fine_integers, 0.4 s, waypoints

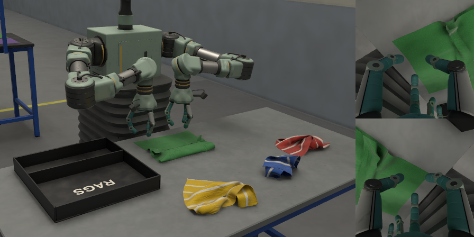R 334 -101 62, -1 0 -100, -100 4 1, 52, tips 0 -34 146, 29 17 146, -29 17 146. L 339 75 61, -1 0 -100, 100 -3 -1, 52, tips 0 34 147, 30 -17 147, -29 -17 147. Base. Camera 1574 -933 655, -73 59 -34, 61 79 4
33443,-10148,6243,21763,-22561,-39,5181,0,-3386,14649,2936,1694,14638,-2938,1703,14644,33896,7475,6135,-22514,-21786,87,5212,0,3416,14672,2950,-1719,14689,-2939,-1686,14697,0,0,0

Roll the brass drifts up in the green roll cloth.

32334,-10238,6640,21831,-22620,71,5203,0,-3373,14646,2944,1712,14633,-2946,1663,14636,32791,7364,6559,-22572,-21831,-47,5183,0,3367,14669,2966,-1717,14683,-2920,-1688,14689,-4621,21,-307
